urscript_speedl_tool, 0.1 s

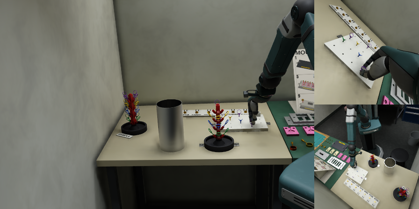R 353 610 1409, -10 99 -4, -3 4 100, 4, tips 15 33 124, 16 60 125, 7 44 74. Base. Camera 653, -3 34 94, 100 8 0

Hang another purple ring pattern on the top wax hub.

speedl(in_tool([0.000, 0.000, 0.000, 0.00, 0.00, 0.00]), a=5)
rq_move(248)
set_thumb([-0.002, 0.015, -0.003])
set_index([-0.001, -0.027, -0.002])
set_middle([0.000, 0.000, 0.000])
set_base([0.000, 0.000, 0.00])
